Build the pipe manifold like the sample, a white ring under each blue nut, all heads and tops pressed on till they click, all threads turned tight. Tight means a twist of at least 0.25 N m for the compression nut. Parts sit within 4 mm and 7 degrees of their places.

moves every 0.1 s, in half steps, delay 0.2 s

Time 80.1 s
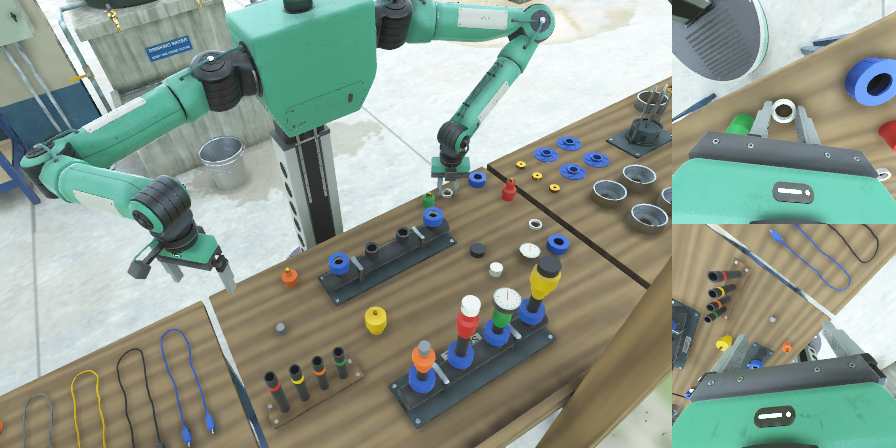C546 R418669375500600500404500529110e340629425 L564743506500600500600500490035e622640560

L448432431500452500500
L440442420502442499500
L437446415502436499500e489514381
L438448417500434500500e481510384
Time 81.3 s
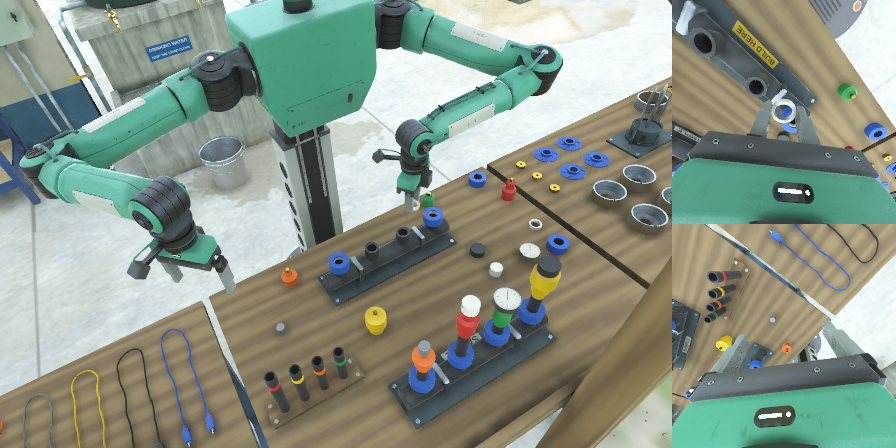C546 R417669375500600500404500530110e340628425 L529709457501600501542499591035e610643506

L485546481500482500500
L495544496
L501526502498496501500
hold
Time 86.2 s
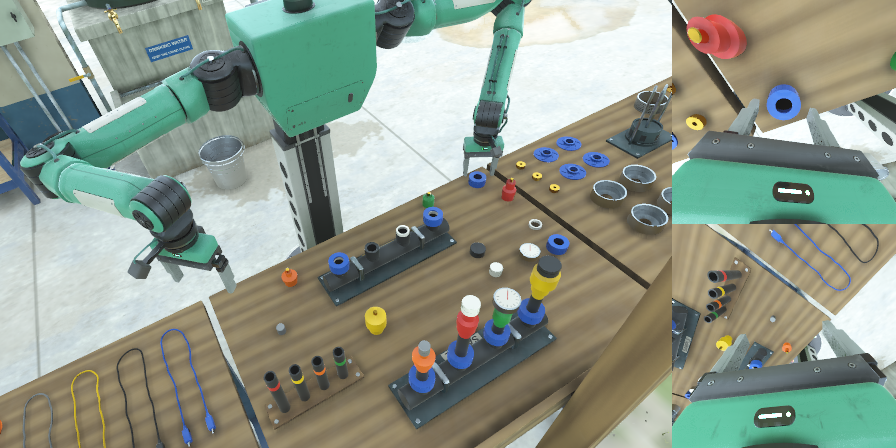C546 R418669375500600500404500529110e340629425 L591737519500600500400500506072e615631593

L499500498
hold
hold
L498498501
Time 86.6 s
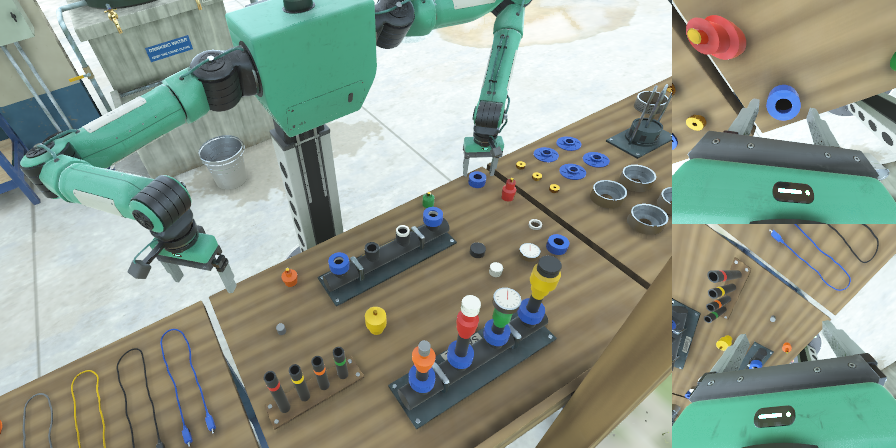C546 R418669375500600500404500529110e340629425 L591737519500600500400500506072e615631592

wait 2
L499514503
L501530504
L499536503
L498532501
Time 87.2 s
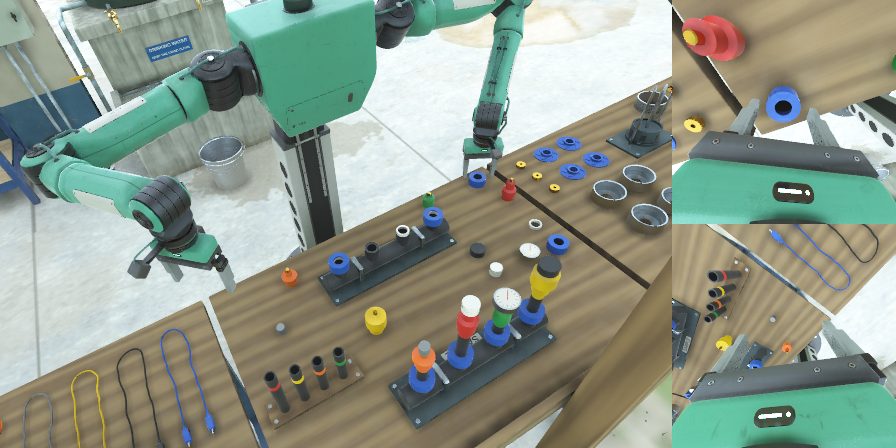C546 R418669375500600500404500530110e340629425 L591739519500600500400500506072e615632592

L498520501
hold
hold
L499498503500500500476
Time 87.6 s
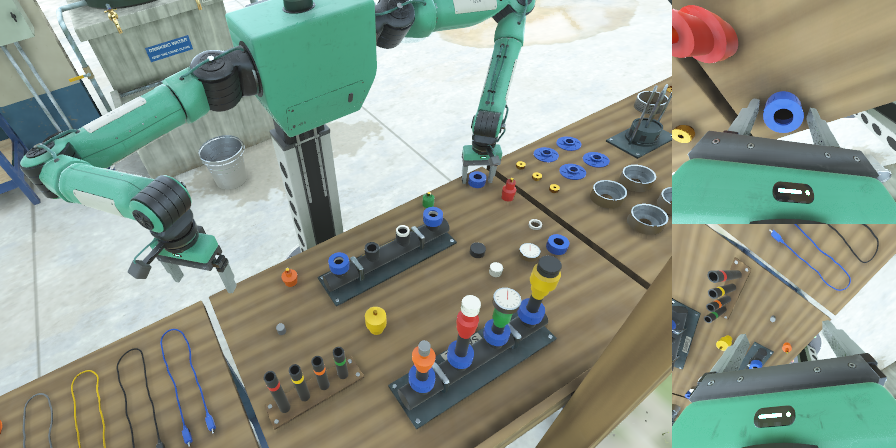C546 R418669375500600500404500530110e340629425 L591745519500600500400500506072e616635589

hold
hold
hold
hold
L498498501499500498495
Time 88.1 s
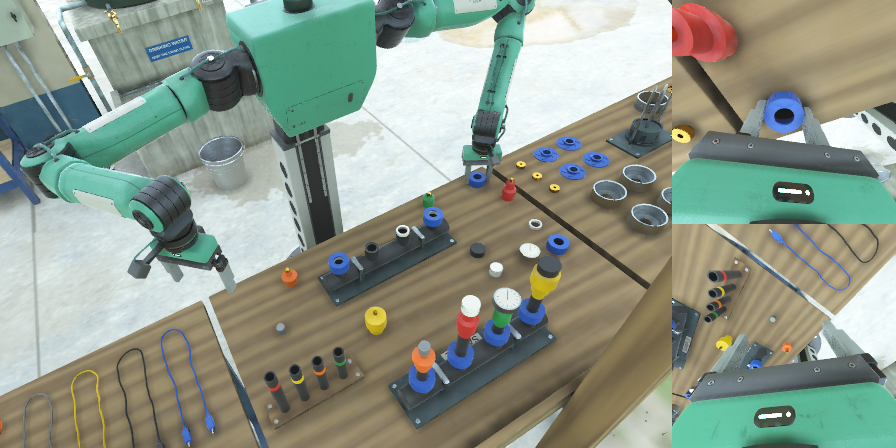C546 R418669375500600500404500530110e340629425 L591745519500600500400499506052e616635589

hold
hold
hold
L497478499500496500500
L493454493500488500500
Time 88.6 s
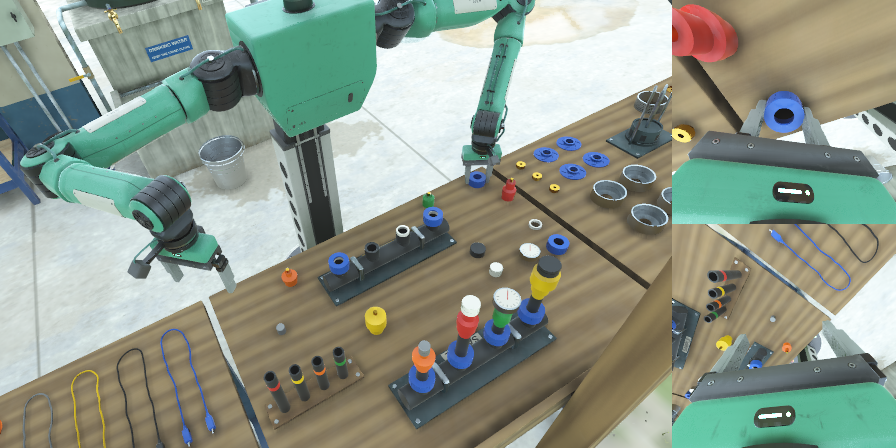C546 R418669375500600500404500529110e340629425 L590745519500600500400500506052e616635589

L474438472500474500500
L449434450501458502500e511510463
L431442428503446501500
L423452417503436501500
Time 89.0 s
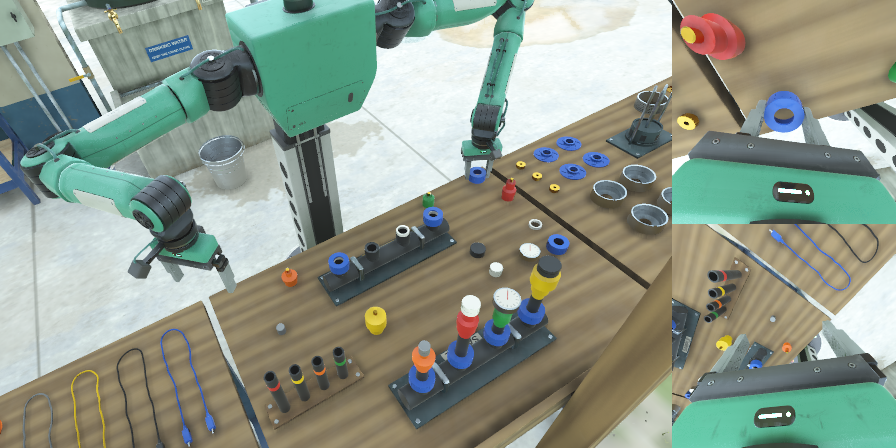C546 R418669376500600500404500529110e340629425 L588737516500600500400500496052e616633590

L421458416500430500500
L420458419500426500500
L421460421500422500500
L420460419500420500500e499546379
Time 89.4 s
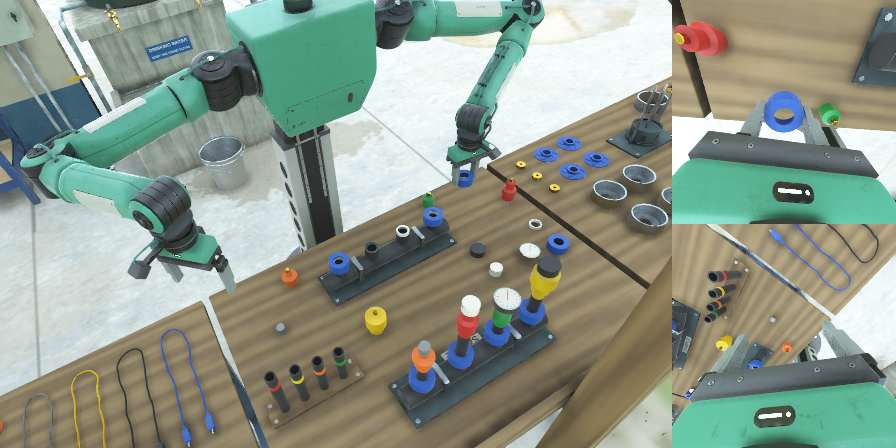C546 R418669375500600500404500530110e340629425 L575727501500600501409501459052e620641573

L420460419498420501500e489540374
L422458418498420501500
L422460418501422502500
L422460418501426502500
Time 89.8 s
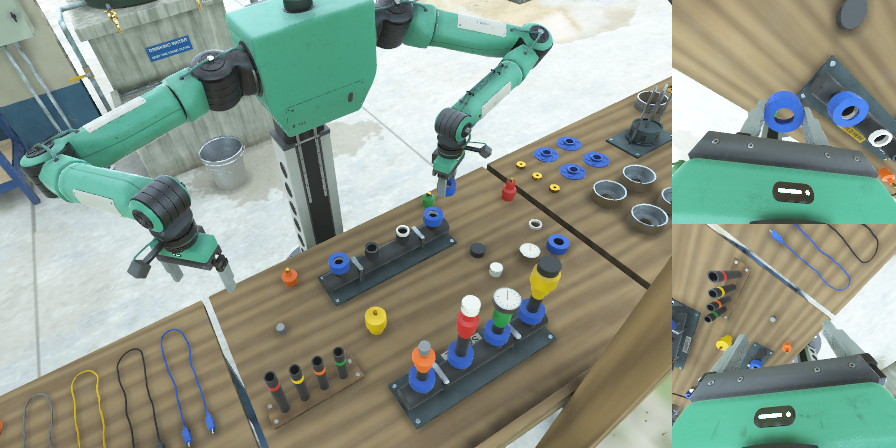C546 R418669375500600500404500530110e340628425 L556718481500600500451500413052e619651548

L421458416500430500500e451528373
L422460418500436500500e446520379
L430470427500450500500e449514397
L444486444498464501500
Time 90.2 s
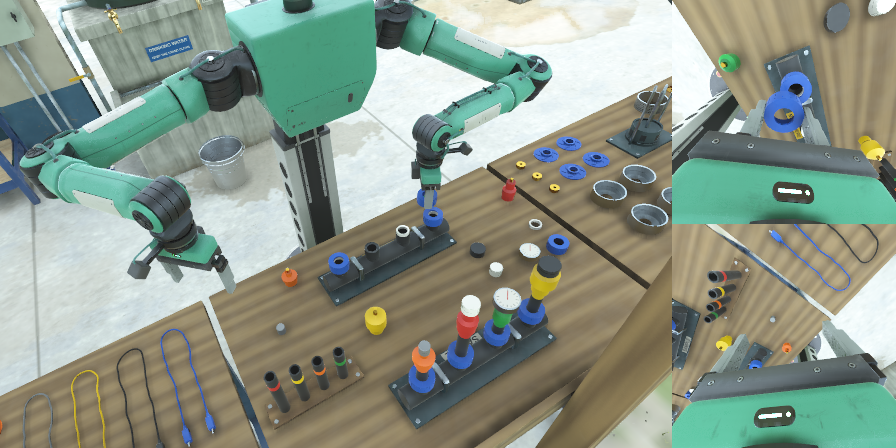C546 R418669375500600500404500529110e340628425 L539709463500600501504501400052e611659521

L467508467497478499500
L488526489
L498524501
L501508504498500501500
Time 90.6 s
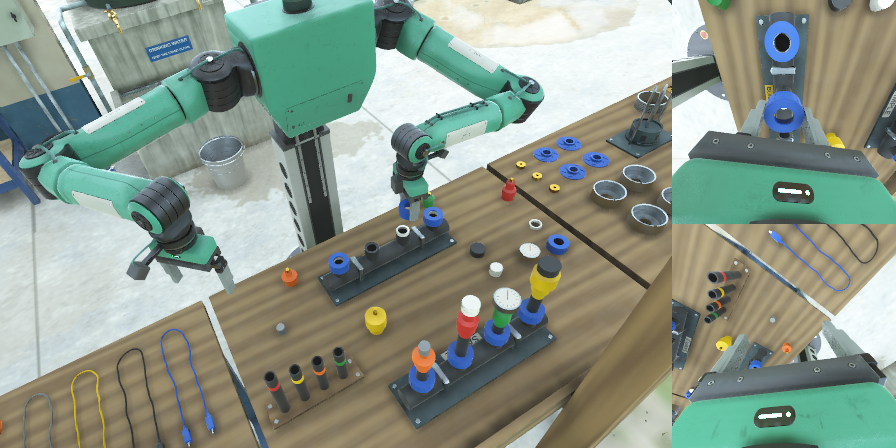C546 R417669375500600500404500530110e340628425 L527706450500600501532501405052e602662504

hold
hold
L501498502
hold
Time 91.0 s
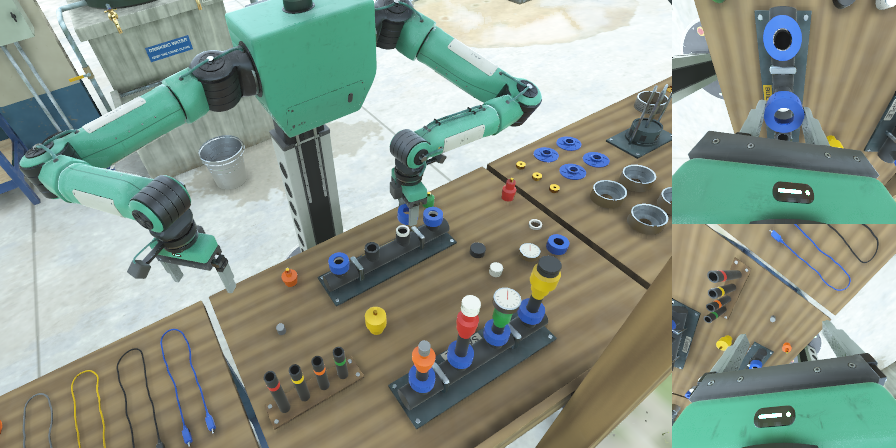C546 R418669375500600500404500529110e340628425 L527709450500600500533500405052e601664505

L502498503
L503498505
hold
hold
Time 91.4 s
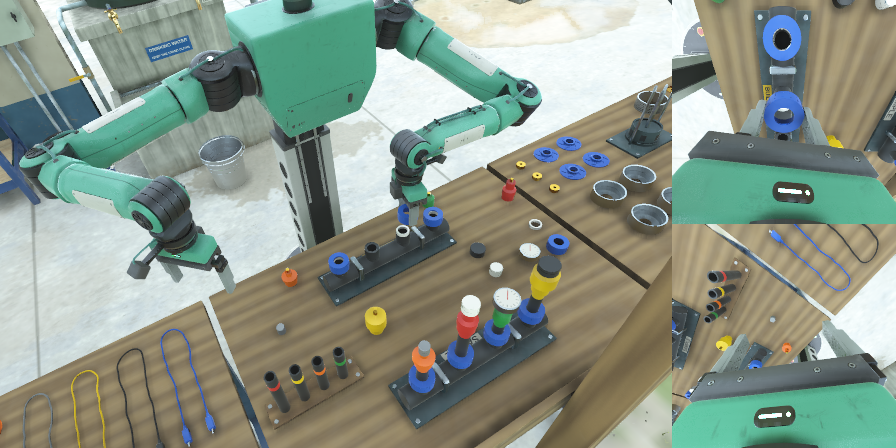C546 R417669375500600500404500530110e340628425 L527709450500600500533500405052e601664505

hold
L494514499
L487532499
L484540499
L486540497
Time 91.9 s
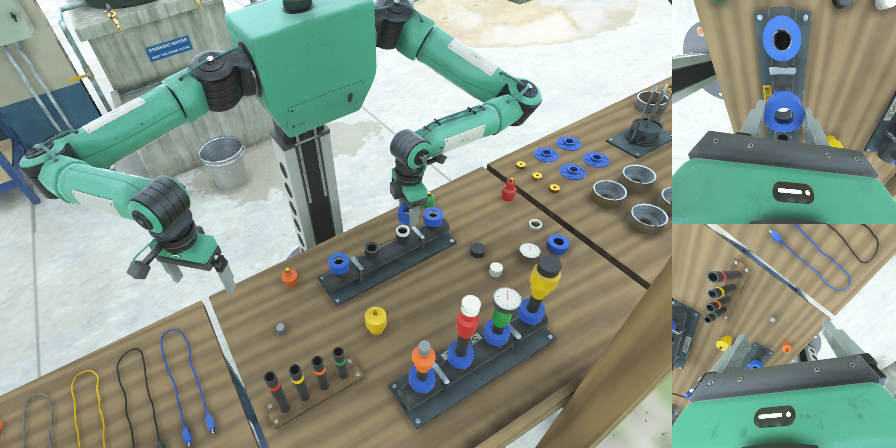C546 R417669375500600500404500529110e340628425 L526710450500600500533500405052e601665505

L492532498
L497528502
L501524504
L502522503
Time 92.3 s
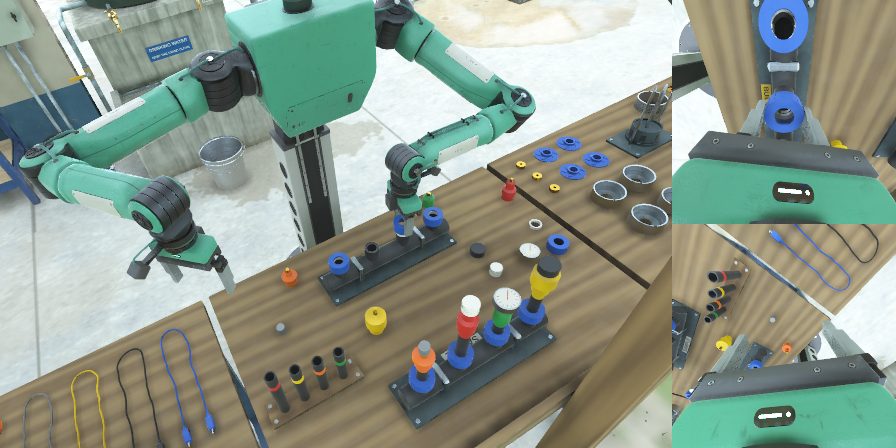C546 R417669375500600500404500530110e340628425 L524719449500600500533500405052e598669504

L501512502
hold
hold
L501502502500528500500e504486492
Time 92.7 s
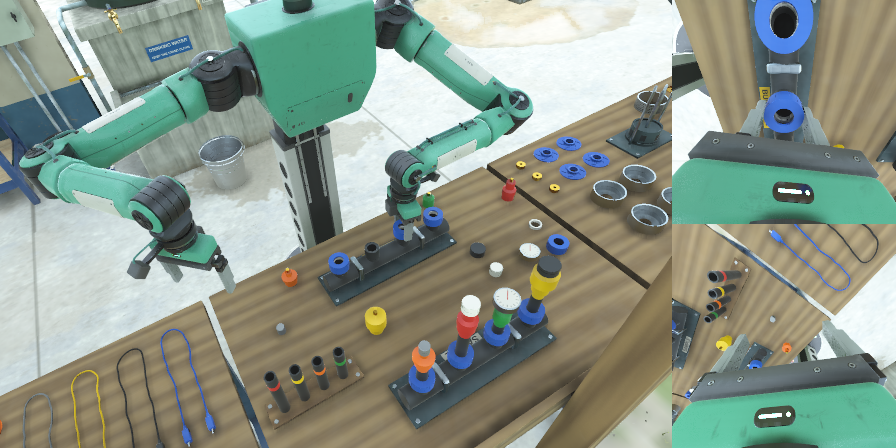C546 R417669375500600500404500529110e340628425 L524723449500600500532500405052e597671505

L501502502500558500500
L502502503500586500500
L502502503499606498500e510464483
L502504503499616498500
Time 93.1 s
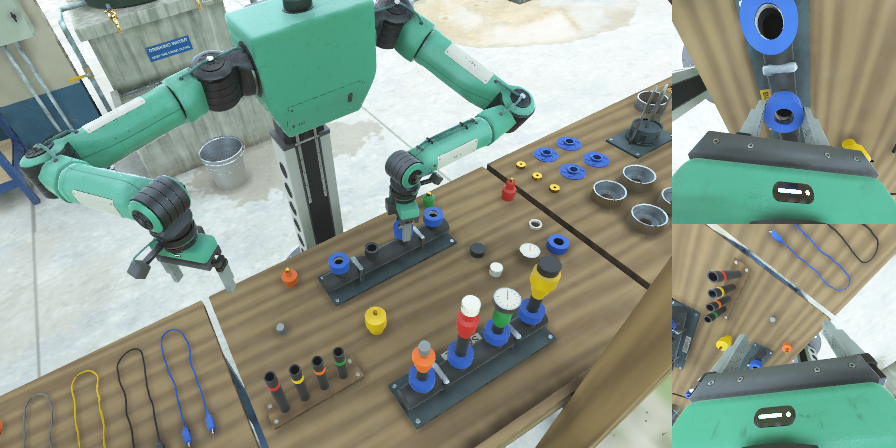C546 R417669375500600500404500529110e340628425 L524723449500600500513500401052e598668504

L502504503497616499500
L502504503497616499500e506462484
L502504503498618501500
L502504503500618500500
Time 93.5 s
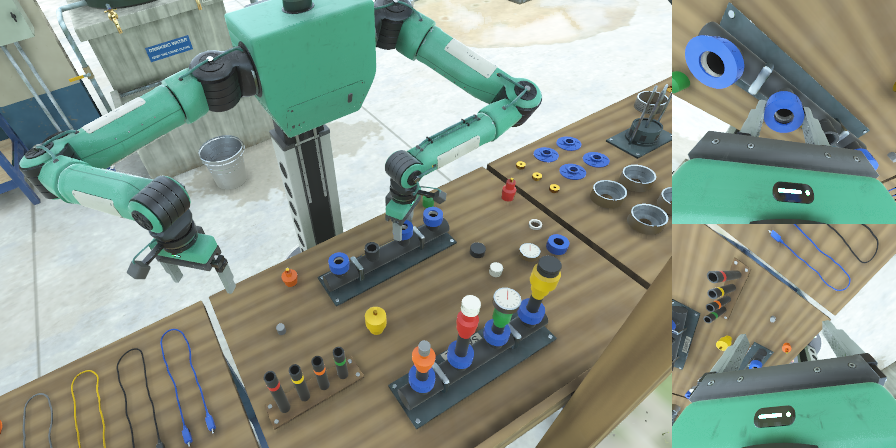C546 R417669375500600500404500530110e340628425 L524723449500600500438500421052e600661501

L502504503498618501500e501468484
L502504503498618501500
L502504503497616499500
L502504503497616499500e500462483
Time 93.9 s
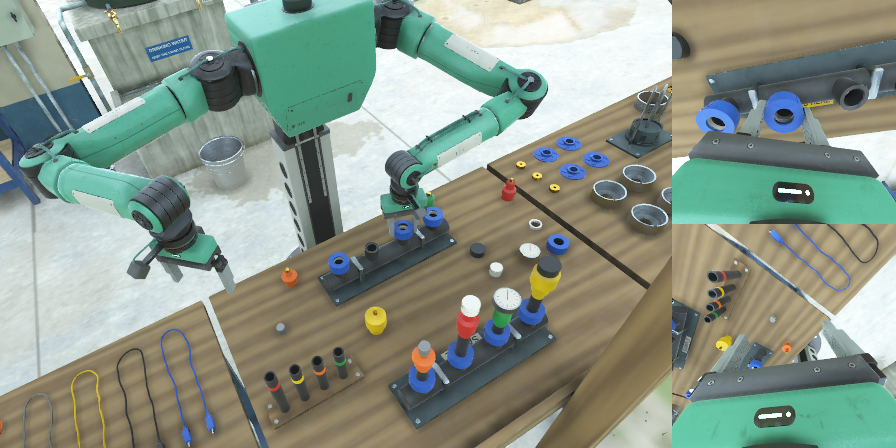C546 R417669375500600500404500530110e340628425 L524723449500600500400500495052e601653497

L502504503499616498500
L502504503499618498500
L502504503499618498500
L502504503497618499500
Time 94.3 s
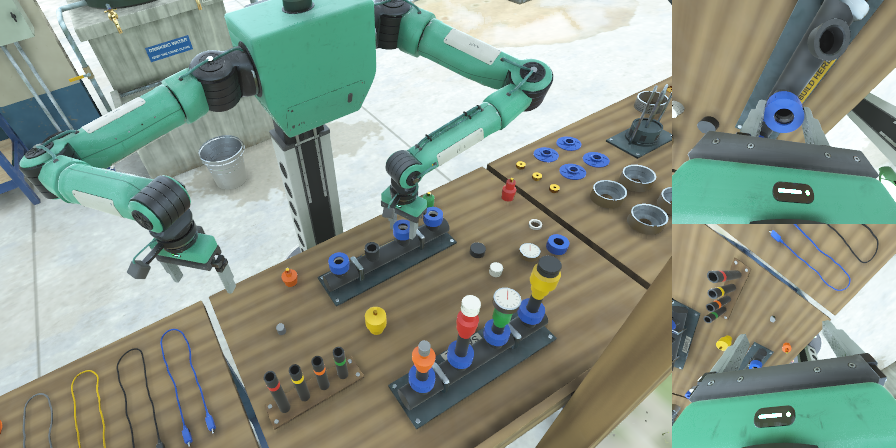C546 R417669375500600500404500530110e340628425 L524723449500600500430500571052e601646494

L502504503497618499500e495472486
L502504503497618499500
L502504503497616499500
L502504503497616499500e491470484
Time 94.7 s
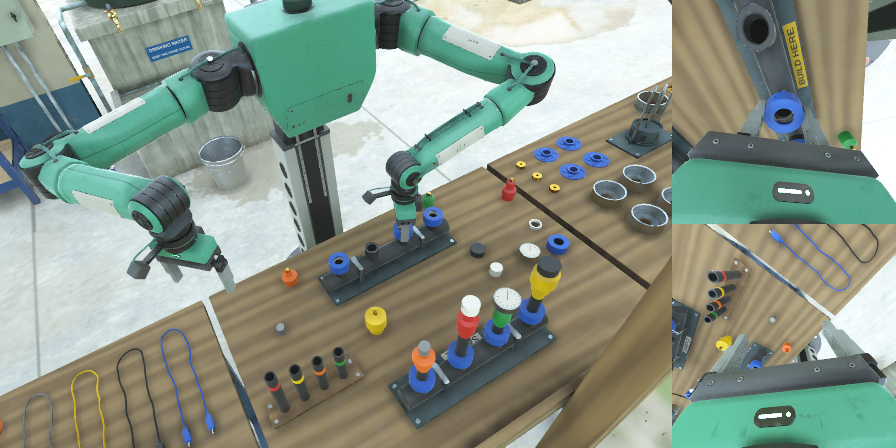C546 R417669375500600500404500529110e340628425 L524723449500600500507500600052e601640491

L502504503498618501500
L502504503498618501500
L502504503498616501500
L502504503498616501500e492476488
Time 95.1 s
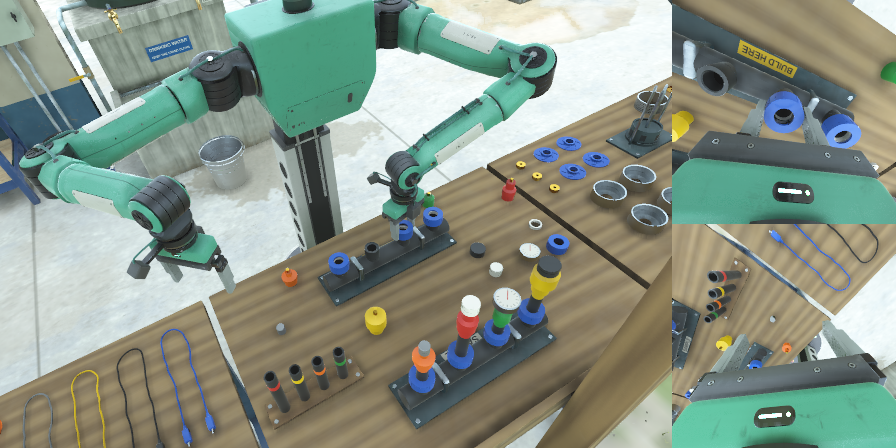C546 R417669375500600500404500530110e340628425 L524723449500600501580499560052e599633488

L501504504497616502500
L501504504499618503500
L501504504499614503500e489478488
L502504506500598500500
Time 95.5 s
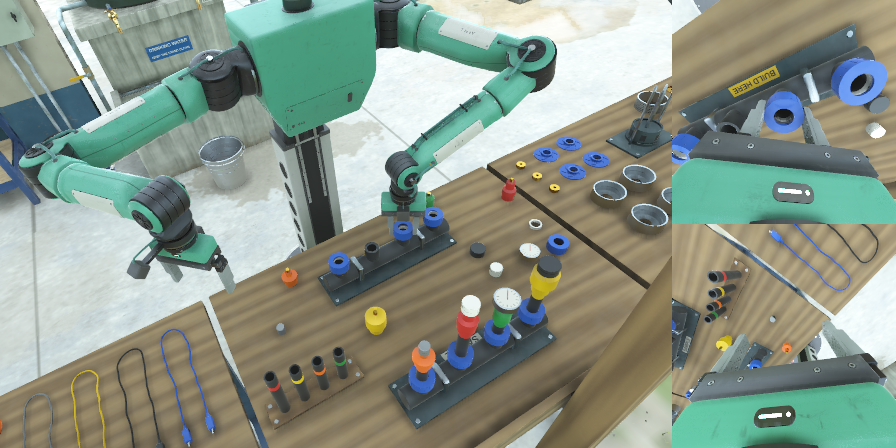C546 R417669375500600500404500530110e340628425 L524723448501600500598499480052e598628486

L502504506500576500500
L502504506501544502500
hold
L502504506500504500500
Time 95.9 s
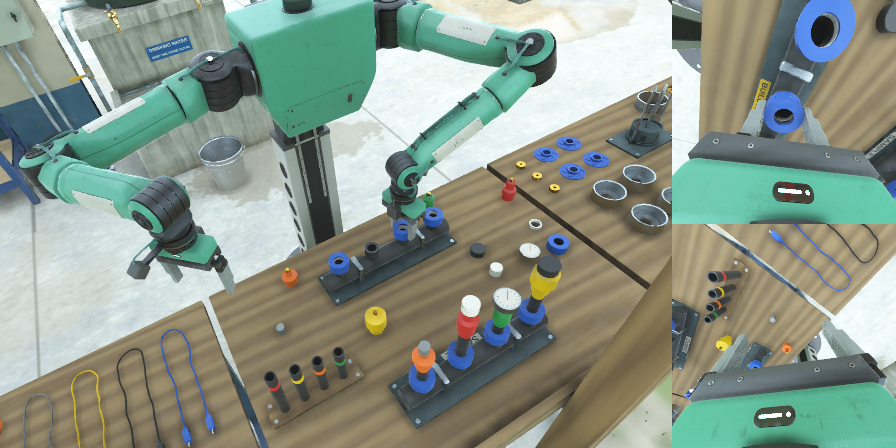C546 R417669375500600500404500529110e340628425 L524724448500600500566500425052e596623484

hold
hold
L501498502
hold
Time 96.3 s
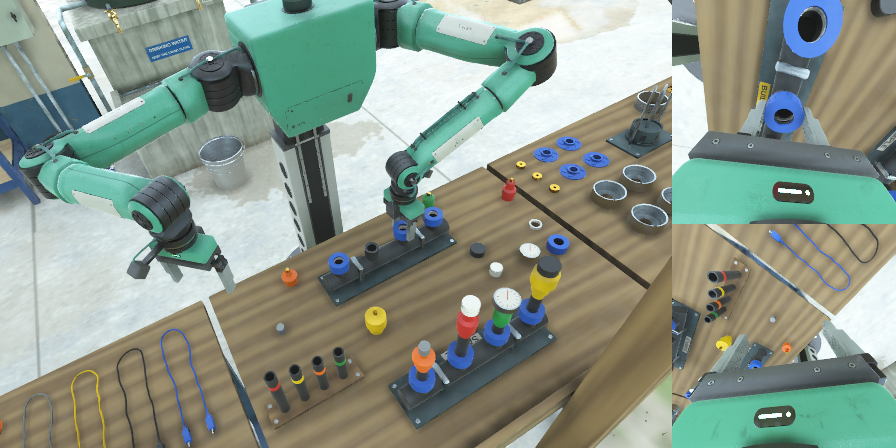C546 R417669375500600500404500530110e340628425 L524724448500600500556500417052e596623484

hold
hold
L502498503500500500511
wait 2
L499500503
L499500503500498500500
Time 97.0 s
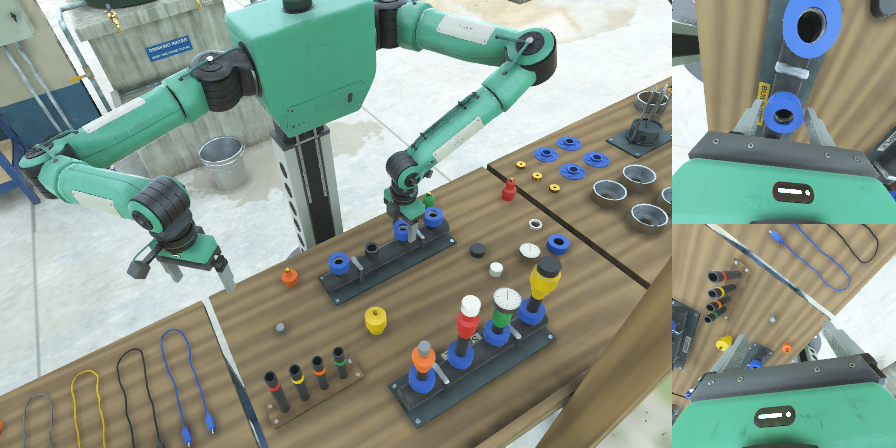C546 R417669375500600500404500529110e340628425 L524724448500600500556500417063e596623484

L499498503500478500500
L501498502500448500500
L501500502500418500500
L501500502500398500500
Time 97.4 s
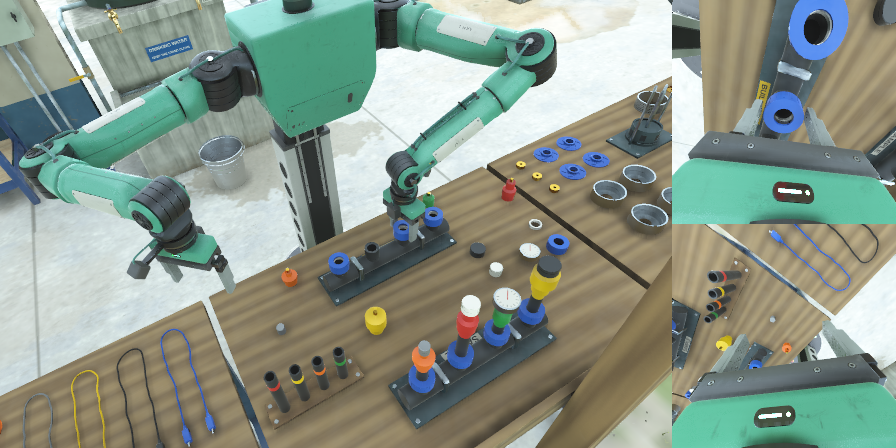C546 R417669375500600500404500529110e340628425 L524724448500600500561500421063e596623484

L501500502500388500500e510522510
L501498502500384500500
L499498503500382500500
L499498503500384500500e507524510
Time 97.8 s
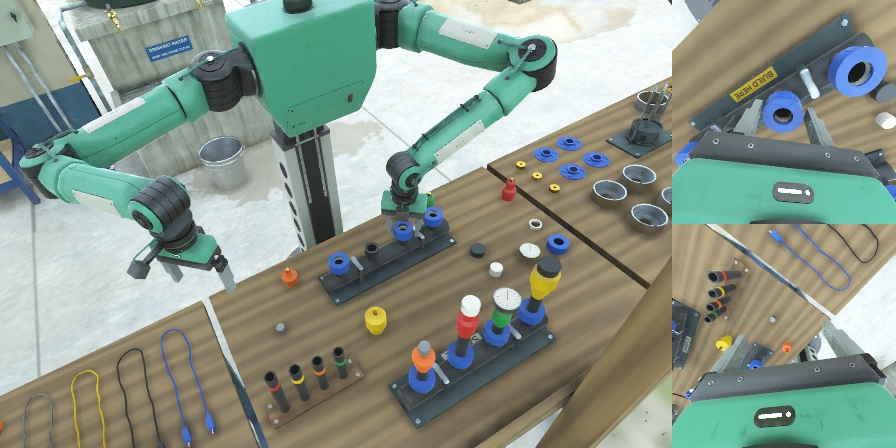C546 R417669375500600500404500530110e340628425 L524724448500600500599500489063e598628486

L501500502500384500500
L501500502500384500500
L501498504501384502500
L501498504501384502500e502528511
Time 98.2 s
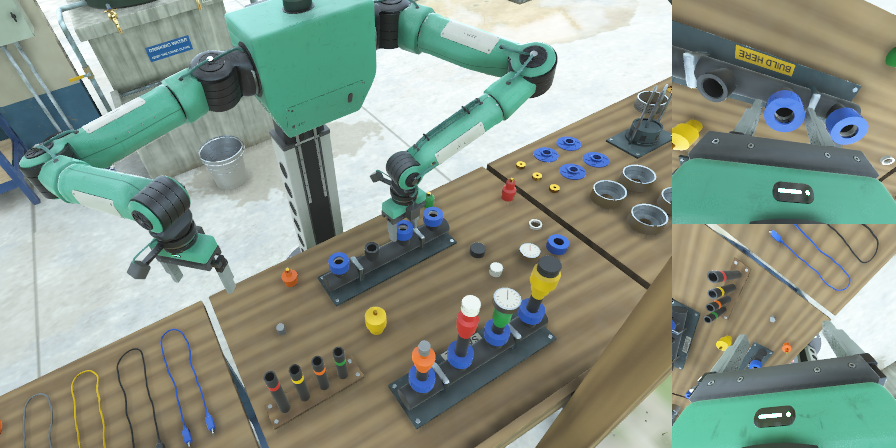C546 R417669375500600500404500530110e340628425 L524724448500600500574500568063e600633488

L499500503502382499500
L501498502502384499500
L501498502500384500500e501532512
L501500502500384500500
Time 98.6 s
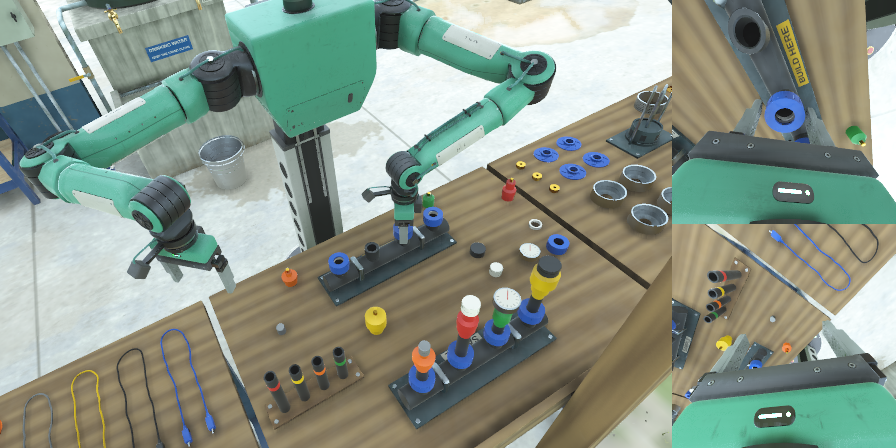C546 R417669375500600500404500529110e340628425 L524724448500600500497500600063e601640491

L499500503500384500500e501530512
L499500503501382502500
L501498502500384500500
L501498502500384500500e499530513
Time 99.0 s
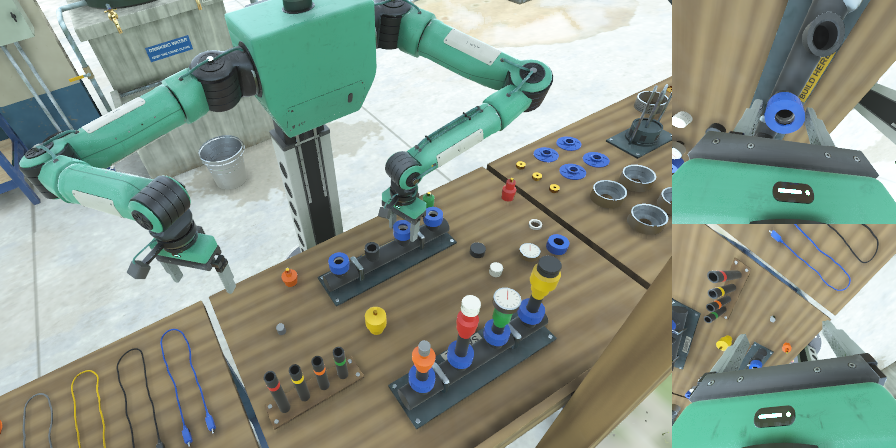C546 R417669375500600500404500530110e340628425 L524724448500600500423500564063e601646494

L499498503500384500500
L499498503501384502500
L501500504501384502500e496534515
L502500503500382500500
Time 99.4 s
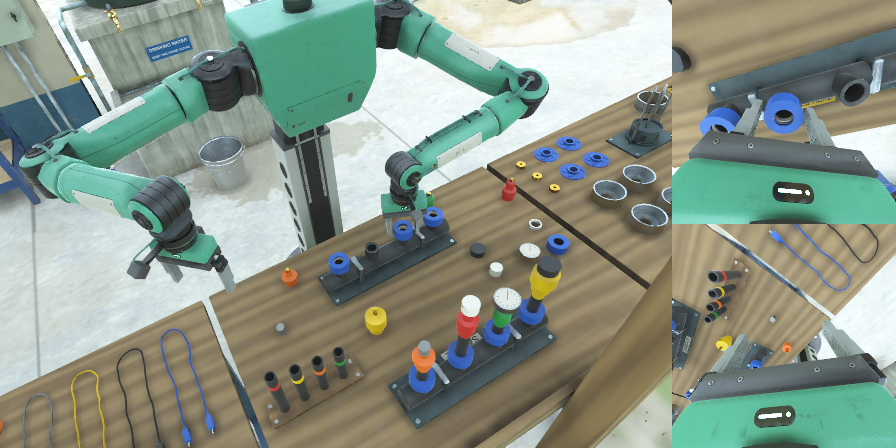C546 R417669375500600500404500529110e340628425 L524724448500600500400500494063e601653497

L501498502500384500500
L499498503500384500500e492536513
L501498502500384500500
L501498502500384500500
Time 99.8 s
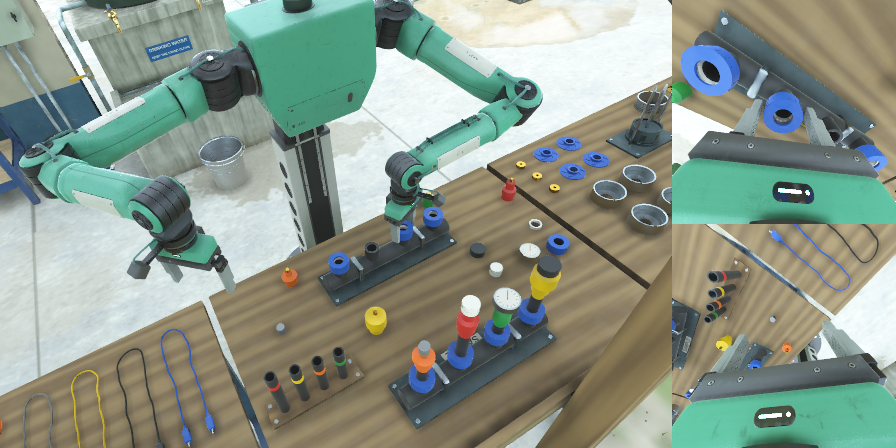C546 R417669375500600500404500529110e340628425 L524724448500600500448500415063e600661501

L501500502501398502500e490532514
L499500503500418500485
L499498503500452500500
L500498500498482501500
